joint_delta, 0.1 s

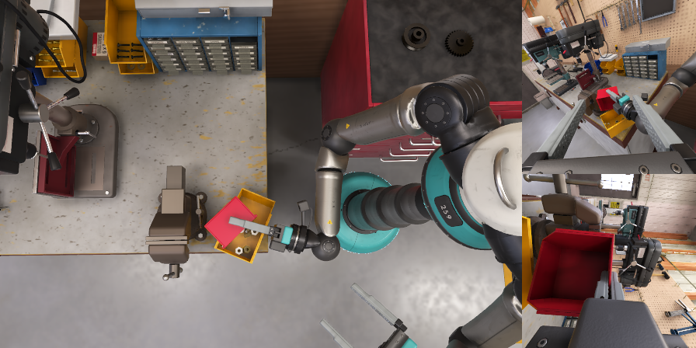R joints 26 19 -61 96 -61 -100 -2, 481 -177 214, 75 -66 4, -5 0 100, 2. L joints 17 27 10 133 -90 82 -35, 357 68 380, 34 -90 -26, -93 -30 -20, 80. Torso joints 440. Camera 426 -134 1140, -6 -13 -99, -90 44 0

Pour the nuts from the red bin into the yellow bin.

R492486492471458505498498
